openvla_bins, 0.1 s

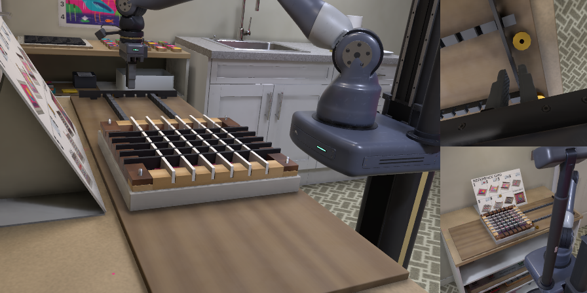R -264 -185 1246, -9 94 34, -40 -34 85, 16. Base. Camera 329, 9 -94 -34

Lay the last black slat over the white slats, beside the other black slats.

127 133 130 127 127 129 37 128 128 128
